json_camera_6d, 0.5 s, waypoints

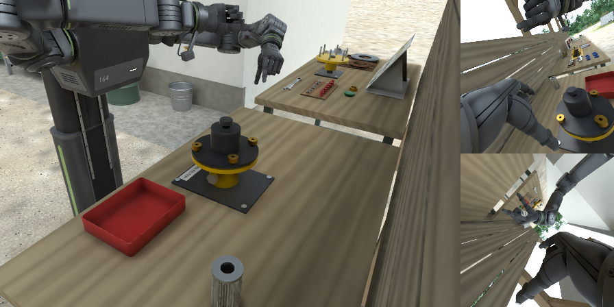R 48 -294 751, 99 8 -7, 9 -37 93, 61, tips 13 -11 103, 13 89 104, 5 37 63, -9 34 56, -18 33 50. L 88 -212 937, -27 96 11, -14 -16 98, 61, tips 13 11 103, 13 -89 104, 5 -37 63, -9 -33 56, -18 -32 50. Base. Camera 572, 4 -86 -51
{"right": {"position": [0.048, -0.294, 0.751], "rotation": [-0.046, 0.926, 0.374, 0.090, -0.369, 0.925], "gripper": 0.061, "thumb": [0.013, -0.011, 0.103], "index": [0.013, 0.089, 0.104], "middle": [0.005, 0.037, 0.063], "ring": [-0.009, 0.034, 0.056], "little": [-0.018, 0.033, 0.050]}, "left": {"position": [0.088, -0.212, 0.937], "rotation": [-0.953, -0.243, -0.179, -0.144, -0.157, 0.977], "gripper": 0.061, "thumb": [0.013, 0.011, 0.103], "index": [0.013, -0.089, 0.104], "middle": [0.005, -0.037, 0.063], "ring": [-0.009, -0.033, 0.056], "little": [-0.018, -0.032, 0.050]}, "base": [0.000, 0.000, 0.000]}

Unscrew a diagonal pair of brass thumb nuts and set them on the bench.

{"right": {"position": [-0.030, -0.162, 0.723], "rotation": [0.044, -0.534, 0.844, 0.898, -0.350, -0.268], "gripper": 0.061, "thumb": [0.013, -0.010, 0.103], "index": [0.013, 0.089, 0.104], "middle": [0.005, 0.036, 0.063], "ring": [-0.009, 0.034, 0.056], "little": [-0.017, 0.033, 0.051]}, "left": {"position": [0.088, -0.212, 0.937], "rotation": [-0.953, -0.242, -0.179, -0.144, -0.157, 0.977], "gripper": 0.061, "thumb": [0.013, 0.010, 0.103], "index": [0.013, -0.089, 0.104], "middle": [0.005, -0.036, 0.063], "ring": [-0.009, -0.033, 0.056], "little": [-0.018, -0.033, 0.050]}, "base": [0.000, 0.000, 0.000]}
